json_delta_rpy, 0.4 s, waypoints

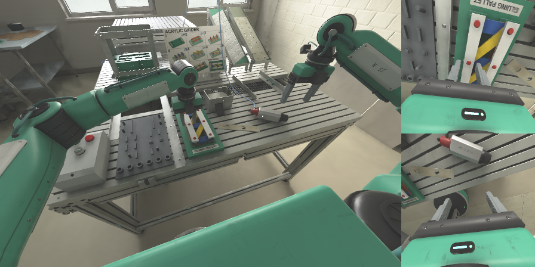R 454 -497 186, -2 6 -100, -16 -99 -5, 86. L 573 -110 73, 0 0 -100, 2 -100 0, 37. Camera 130 -26 483, 65 -20 -74, -30 -95 0

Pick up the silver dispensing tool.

{"right": {"position": {"x": 18.3, "y": -21.3, "z": -13.5}, "rotation": {"roll": 9.1, "pitch": 6.8, "yaw": -23.6}}, "left": {"position": {"x": 0.4, "y": 104.9, "z": 68.1}, "rotation": {"roll": 0.1, "pitch": 0.0, "yaw": 0.1}}}
